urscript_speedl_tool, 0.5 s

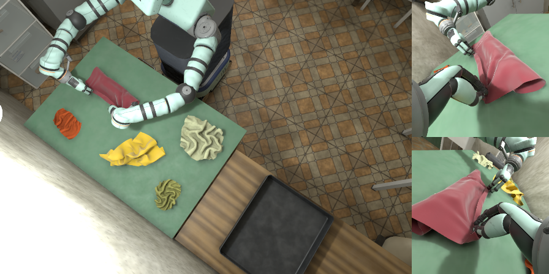R -589 1231 557, 15 98 15, 71 0 -70, 0, tips 15 38 103, 19 52 105, 3 43 103. L -421 1229 436, 9 98 18, 89 0 -45, 0, tips 9 -38 100, 17 -36 101, 3 -50 106. Base. Camera 1245, -1 97 25, 100 1 0

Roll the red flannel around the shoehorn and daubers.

speedl(in_tool([-0.032, -0.004, -0.008, 0.00, -0.13, 0.01]), a=5) # right
rq_move(156) # right
set_thumb([-0.001, -0.016, -0.001]) # right
set_index([-0.002, 0.007, 0.000]) # right
set_middle([0.000, 0.012, -0.002]) # right
speedl(in_tool([-0.032, 0.006, -0.008, 0.00, -0.12, 0.00]), a=5) # left
rq_move(158) # left
set_thumb([0.001, 0.007, 0.000]) # left
set_index([-0.002, -0.012, 0.000]) # left
set_middle([0.001, -0.010, -0.003]) # left
set_base([0.000, 0.000, 0.000])
